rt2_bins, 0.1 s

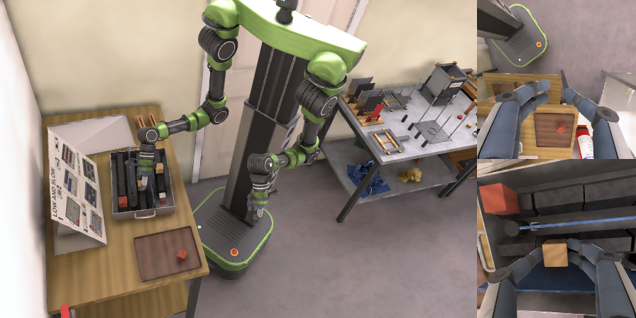R 467 -276 74, 21 -4 -98, -65 -75 -11, 32, tips 0 -26 145, 12 23 147, -12 23 147. L 339 222 201, 0 0 -100, 64 77 0, 21, tips 0 20 146, 12 -18 146, -12 -19 147. Base. Camera 1166 472 1484, -60 -27 -76, -56 81 16

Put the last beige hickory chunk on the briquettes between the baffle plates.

0 128 128 128 128 128 128 179 128 127 128 128 129 128 128 129 128 128 128 128 128 128 128 213 128 128 128 128 128 128 128 128 128 128 128 128
